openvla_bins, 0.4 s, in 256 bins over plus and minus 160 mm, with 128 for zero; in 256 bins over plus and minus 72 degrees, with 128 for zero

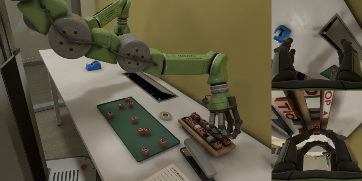R 320 155 654, 18 98 -3, 91 -15 38, 13, tips 18 -14 145, 18 15 146, -18 5 142, -18 -5 142. L -87 -255 1171, -6 88 48, 95 20 -24, 126, tips 18 74 147, 18 -74 147, -18 -74 147, -18 74 147. Base. Camera 504, 6 -88 -48

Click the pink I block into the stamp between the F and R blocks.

128 129 128 128 128 128 0 128 128 128 128 128 128 128 128 128 128 128 128 129 128 128 128 128 128 255 128 128 128 128 128 128 128 128 128 128 128 128 128 128 128
